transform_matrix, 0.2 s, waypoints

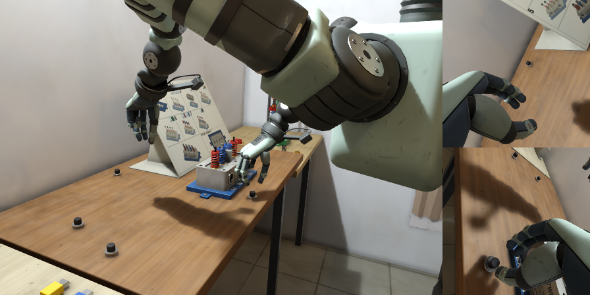R 367 19 52, 0 0 -100, 40 91 0, 25, tips 13 21 105, 20 58 105, 5 59 105, -9 33 55. L 489 248 172, 0 -1 -100, -100 -1 0, 26, tips 13 -20 104, 20 -58 105, 5 -59 105, -8 -34 55. Base. Camera -137 584 350, 72 -64 -27, -66 -75 3
right matrix: -0.915 0.404 0.004 0.367 0.404 0.915 -0.004 0.019 -0.005 -0.001 -1.000 0.052; gripper: 0.025; thumb: 0.013 0.021 0.105; index: 0.020 0.058 0.105; middle: 0.005 0.059 0.105; ring: -0.009 0.033 0.055
left matrix: 0.010 -1.000 -0.003 0.489 -1.000 -0.010 -0.011 0.248 0.011 0.003 -1.000 0.172; gripper: 0.026; thumb: 0.013 -0.020 0.104; index: 0.020 -0.058 0.105; middle: 0.005 -0.059 0.105; ring: -0.008 -0.034 0.055
base: 0.000 0.000 0.000

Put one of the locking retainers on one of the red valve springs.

right matrix: -0.913 0.408 0.002 0.368 0.408 0.913 0.000 0.019 -0.002 0.001 -1.000 0.038; gripper: 0.026
